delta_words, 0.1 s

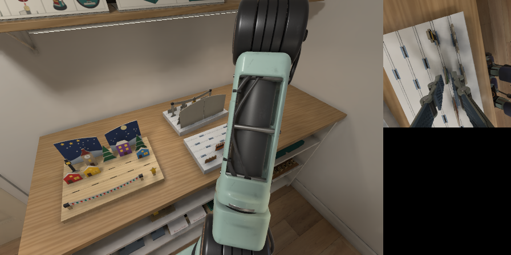R 199 566 547, 0 100 -1, 46 -1 -89, 18. Base. Head -27 43. Camera 636, 0 68 73, 100 0 0

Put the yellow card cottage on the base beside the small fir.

R up 6 away 1 tipaway 0 E501500
